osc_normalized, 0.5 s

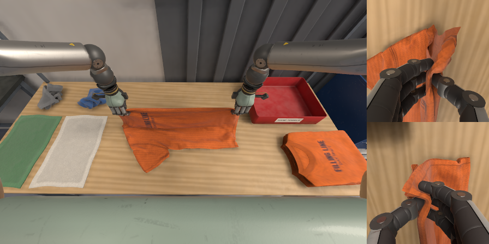R 575 -270 979, 2 0 -100, -100 -1 -2, 1, tips 0 -13 144, 23 -4 144, 0 6 148, -23 -1 145. L 572 297 979, 2 0 -100, 100 0 2, 2, tips 0 13 145, 23 -1 145, 0 -7 147, -23 -3 146. Base. Head 0 57. Camera 126 0 1580, 54 0 -84, 0 -100 0

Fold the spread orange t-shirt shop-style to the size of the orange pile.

[0.259, -0.004, -0.266, 0.000, -0.059, 0.003, 1.00, 0.000, 0.000, 0.000, 0.000, 0.000, 0.000, 0.000, 0.000, 0.000, 0.000, 0.000, 0.000, 0.251, 0.003, -0.274, 0.000, -0.061, -0.004, 1.00, 0.000, 0.000, 0.000, 0.000, 0.000, 0.000, 0.000, 0.000, 0.000, 0.000, 0.000, 0.000, 0.000, 0.000, 0.000, 0.000, 0.000]
